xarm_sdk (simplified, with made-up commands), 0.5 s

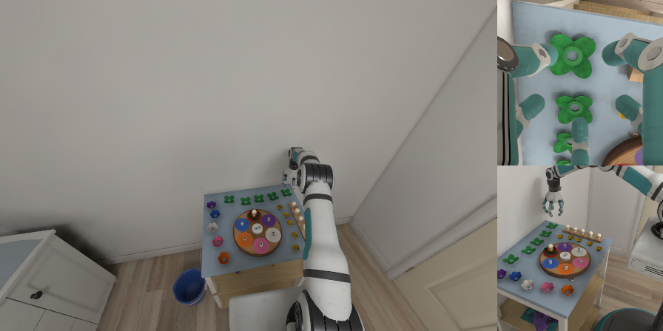R 762 -200 122, 6 -6 -100, -73 68 -9, 72, tips 0 -44 147, 42 -14 147, 26 36 146, -26 36 146, -42 -14 147. Base. Camera 29 175 906, 77 -10 -63, -13 -99 0
arm.set_servo_cartesian([762.2, -200.0, 122.3, -175.0, -0.3, -133.1])
arm.set_gripper_position(387)
arm.move_thumb(0.0, -44.0, 146.8)
arm.move_index(41.8, -14.0, 147.0)
arm.move_middle(25.9, 35.5, 146.1)
arm.move_ring(-25.9, 35.5, 146.1)
arm.move_little(-41.8, -14.0, 147.0)
base.move(0.0, 0.0, 0.0)

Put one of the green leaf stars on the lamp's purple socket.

arm.set_servo_cartesian([782.8, -193.7, 100.8, -174.7, 0.0, -130.4])
arm.set_gripper_position(390)
arm.move_thumb(0.0, -44.1, 147.1)
arm.move_index(41.7, -14.1, 147.1)
arm.move_middle(25.9, 35.7, 146.1)
arm.move_ring(-25.9, 35.7, 146.1)
arm.move_little(-41.6, -14.1, 147.1)
base.move(0.0, 0.1, 0.0)
